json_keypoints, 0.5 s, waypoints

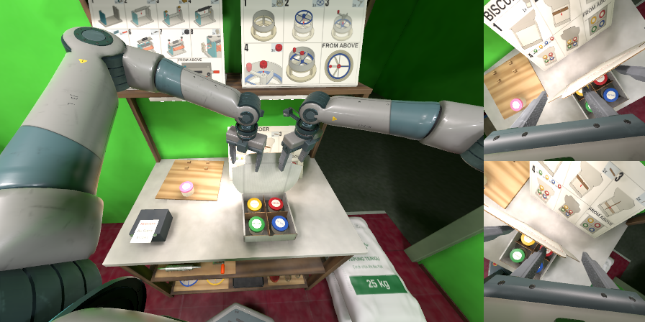R 658 -13 1078, 19 7 -98, 70 -71 9, 90. L 595 163 1078, 19 7 -98, -8 -99 -8, 90. Base. Camera 136 27 1519, 71 23 -66, 31 -95 0
{"right": {"points": [635.5, -21.0, 1196.0, 619.6, 26.0, 1073.7, 696.7, -51.9, 1083.2]}, "left": {"points": [571.8, 154.7, 1195.5, 590.6, 108.2, 1073.5, 599.0, 217.1, 1082.5]}, "base": [0.0, 0.0, 0.000]}

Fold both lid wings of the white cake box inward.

{"right": {"points": [651.9, -13.1, 1161.4, 626.4, 34.6, 1040.9, 686.4, -57.6, 1042.0]}, "left": {"points": [589.4, 159.6, 1161.9, 601.9, 106.2, 1041.9, 587.0, 214.7, 1042.0]}, "base": [0.1, 0.1, 0.000]}
